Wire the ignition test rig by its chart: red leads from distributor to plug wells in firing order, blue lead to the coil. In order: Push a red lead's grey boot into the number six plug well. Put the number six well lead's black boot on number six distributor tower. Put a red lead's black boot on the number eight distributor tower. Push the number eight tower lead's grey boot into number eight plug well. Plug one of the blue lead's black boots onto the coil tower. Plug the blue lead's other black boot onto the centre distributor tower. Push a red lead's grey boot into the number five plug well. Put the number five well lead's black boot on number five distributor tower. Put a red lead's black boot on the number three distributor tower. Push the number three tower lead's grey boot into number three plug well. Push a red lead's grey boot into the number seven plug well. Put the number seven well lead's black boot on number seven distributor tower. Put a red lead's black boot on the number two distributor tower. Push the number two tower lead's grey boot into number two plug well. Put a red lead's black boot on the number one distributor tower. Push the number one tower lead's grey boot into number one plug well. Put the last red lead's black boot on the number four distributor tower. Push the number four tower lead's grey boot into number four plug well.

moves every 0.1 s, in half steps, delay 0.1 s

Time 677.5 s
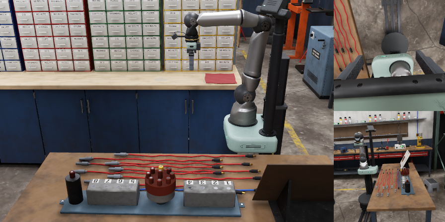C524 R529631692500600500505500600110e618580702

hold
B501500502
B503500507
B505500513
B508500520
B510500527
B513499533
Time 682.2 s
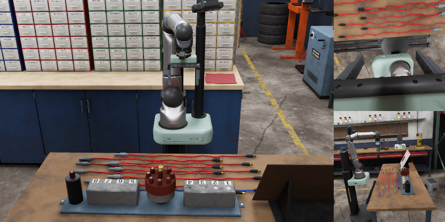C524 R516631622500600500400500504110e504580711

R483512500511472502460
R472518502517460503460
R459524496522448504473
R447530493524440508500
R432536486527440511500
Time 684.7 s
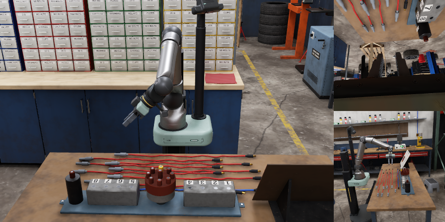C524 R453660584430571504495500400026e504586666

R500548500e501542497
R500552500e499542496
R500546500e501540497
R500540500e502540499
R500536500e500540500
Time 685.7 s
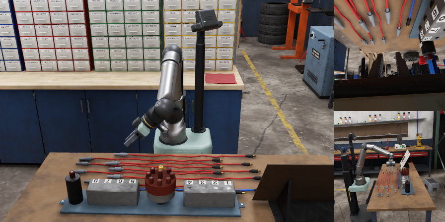C524 R453684584430571504495500400026e505608665

R500540500e500540500
R500538500e498540501
R500538500e500540500
R500538500e500540500
R500540500e500540500
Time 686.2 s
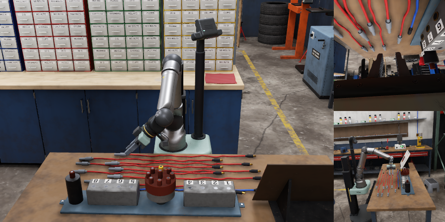C524 R453695584430571504495500400026e505619666

R500540500e500540500
R500542500e500540500
R500538500e500540500
R500538500e500540500
R500532500e499540503
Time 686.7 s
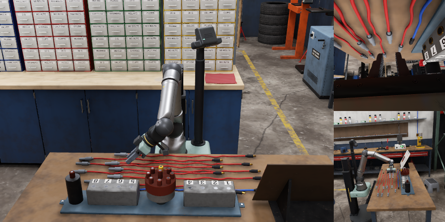C524 R453706584430571504495500400026e505631666

R500524500e499534503
R500512500e499518503
hold
hold
hold
hold
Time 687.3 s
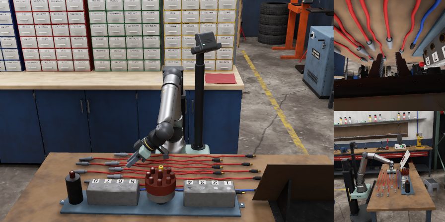C524 R453710584430571504495500400026e504637666

hold
R493508500
R481516501
R467530501
R458540499498500501500
R457544500
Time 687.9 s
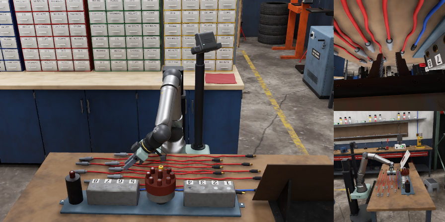C524 R449713584430571504495500400026e504638664

R461544503
R471540500
R481532501
R491522501
R500512500
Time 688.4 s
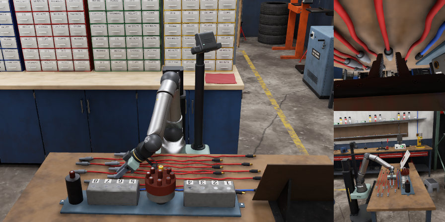C524 R439724584429571503495500400026e502640659

hold
R500502500
R500502500500500500475
R500500500
hold
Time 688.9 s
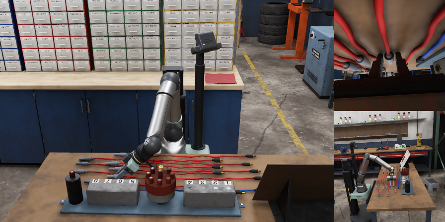C524 R439726584429571503495499400021e501640658

hold
hold
hold
R500492500
R500482500
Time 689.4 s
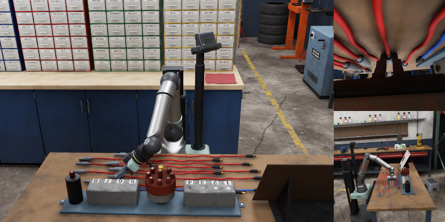C524 R439726584429571503495500400012e501640658

R500468500499502498500
R502456499499506496500
R505450497495514486500
R508450494490522478500
R510456493486532468500
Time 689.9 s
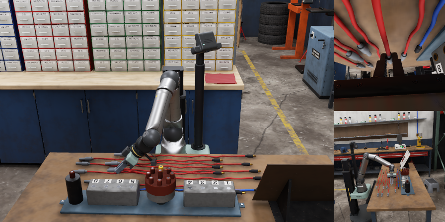C524 R440717583433574506489498401012e501639661

R515462490483542461500
R515466487482546456500
R517466486481546455500
R518466483479546454500
R518466480475546456500
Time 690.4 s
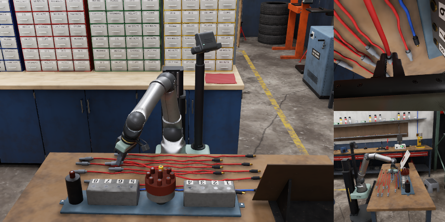C524 R444706581468594511452494413012e496641658

R515470473471546461500
R513472465466546468500
R510476457460546474500
R509476453455546477500
R508476451452546479500
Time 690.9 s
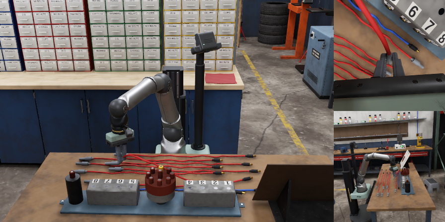C524 R448697572502599488418495443012e490641659

R505476451452548482500
R502476450452548482500
R501476451454546483500
R498482451459540486500
R499492448466532489500
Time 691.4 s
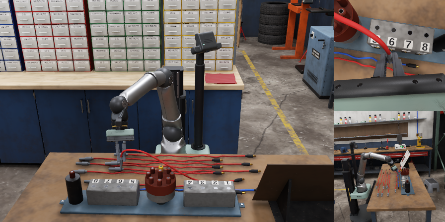C524 R449691558504584445401496487012e493637669

R498504443477522491500
R500514442487512495500
R499518445
R497518453
R498516465
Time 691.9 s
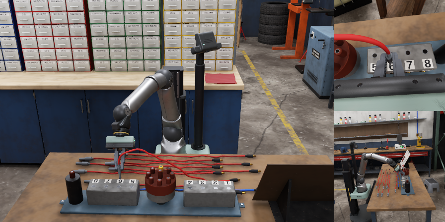C524 R449692543498572431400502505012e492639664

R500510478
hold
R499502498
hold
hold
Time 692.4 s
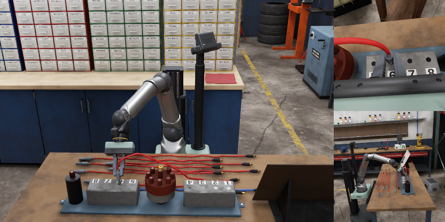C524 R449694538498572430400502505016e491641659

hold
hold
hold
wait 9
R498502501498502501500
R497506499498502504500
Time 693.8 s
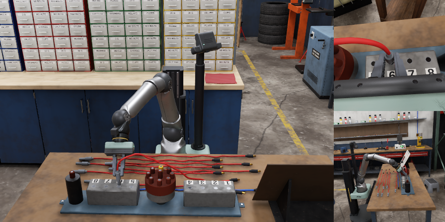C524 R449694538498572430400502505018e491641659

R497506499499500503500
R499510498
R500518500
R500526500
R500528500
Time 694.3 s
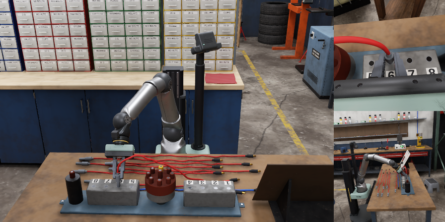C524 R448698538496571430400500505018e491641659

R500528500
R500532500
R500530500
R500536500
R500534500
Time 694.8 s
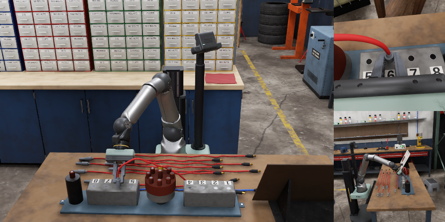C524 R448703538496570429400500506018e490641659

hold
R500522500
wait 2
R500514500
R503508501
R503500501
R503496501
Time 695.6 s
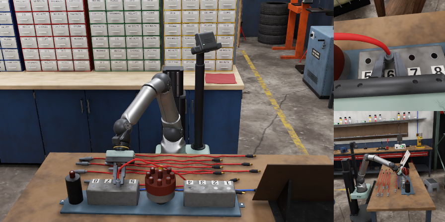C524 R448704538496570429400500506018e490641659

R503494501
hold
hold
R500500500500500500500
hold
hold
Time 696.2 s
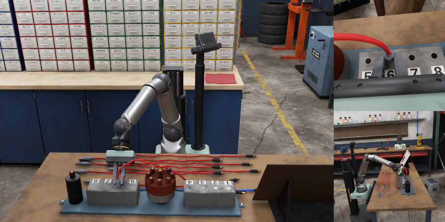C524 R448704538496571430400500506018e490641658

hold
R500500500500500500510
R500500500500500500507
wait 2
R502496503
R502486511
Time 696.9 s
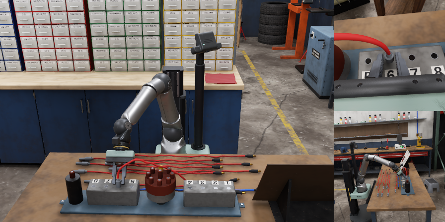C524 R448704538496571430400500506025e490641658

R502476521
R502466532
R506456544502500499500
R513448559506504498500
R529448567515510497496
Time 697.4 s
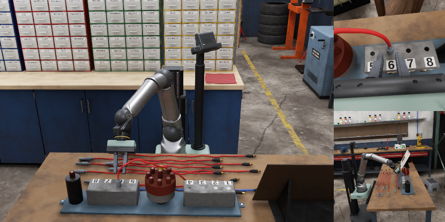C524 R449694547496572430400500506025e493638665

R546454575524516496500
R563464576532522493500
R580476572539530490500
R594492560544534487500
R605506545545534481500
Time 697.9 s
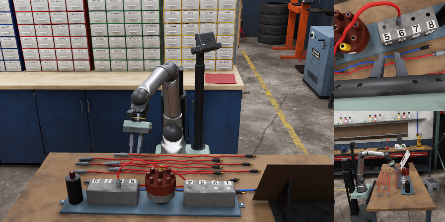C524 R466684566489588454404502527021e500634679

R615520531544534480500
R623530518542534476500
R628536510543532474500
R628536507543532474500
R630536506540532473500
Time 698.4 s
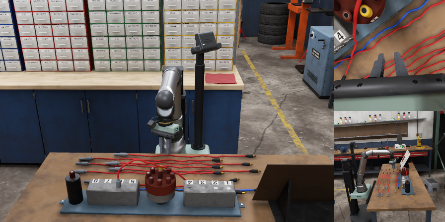C524 R498691573501600494418504557021e505636669

R629538505539532471500
R625540500536534468500
R619542494533534463500
R614542490529532461500
R610544484526532460500
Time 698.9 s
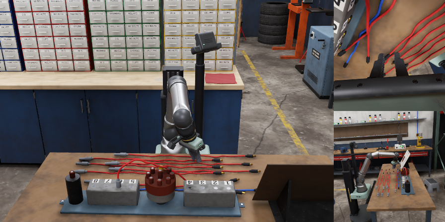C524 R531701573532592522440502580021e509643653

R604542483524532460500
R591536484521530464500
R573530487516524470500
R551520490511518478500
R532512493507512486500
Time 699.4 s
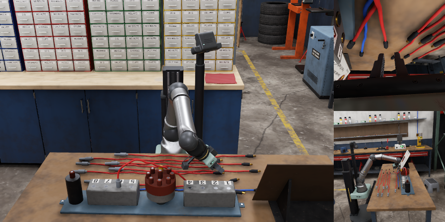C524 R555710570563573526463500593021e510648644

R515506497
hold
hold
R507508503
R516516506
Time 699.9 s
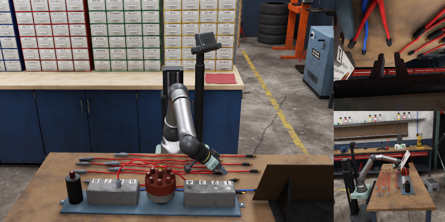C524 R558711569567570525466499594021e510649643

R528526510498500501500
R538536513
R539540515498502501500
R535542513
R526536509
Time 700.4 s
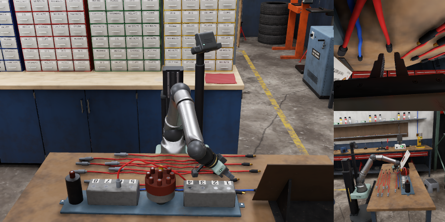C524 R566720573567570524467500594021e513649643

R513532505
R507520503
R503512501
R500506500
hold
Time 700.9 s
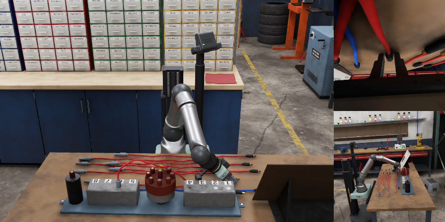C524 R569726573567570523467500594021e515650642

R498504501501500502479
hold
hold
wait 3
R501494497
R499484498498500501500
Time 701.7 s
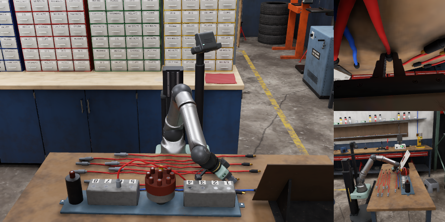C524 R569726574567571524467500594014e515650642

R496466501497498502500
R488452501496496505500
R470442501492488513500
R448440501484480523500
R425440500476472533500
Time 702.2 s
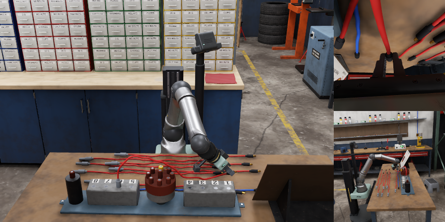C524 R564714574560577523461502592014e514647646

R408442500472464541500
R398442499471460546500
R394442497469460547500
R394444490465460545500
R395446477462462540500
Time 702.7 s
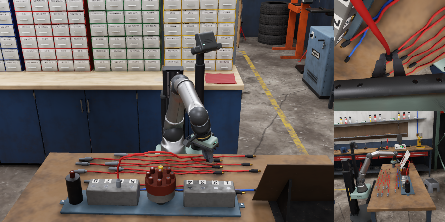C524 R538698573519598512430504572014e513642654

R398450460457462536500
R401456446454462531500
R405460434450460526500
R408462425447460521500
R410460424444460521500
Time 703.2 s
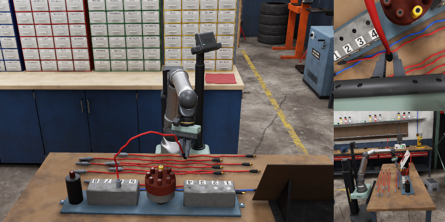C524 R512686559492595471408505540014e510637666

R412462424446462520500
R423468426452466518500
R436480427461472517500
R456496431473482511500
R472510434483490504500
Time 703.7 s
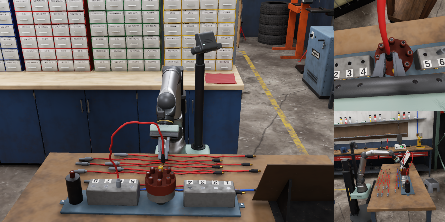C524 R491678540494574433400499509014e504636670

R487516441491494501500
R494518451
R498514465498500501500
R500510478
R500504490
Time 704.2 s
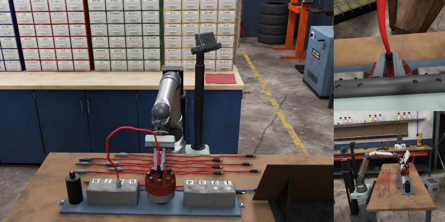C524 R489682527495570428400498505014e502640659

hold
R500500500
hold
hold
hold
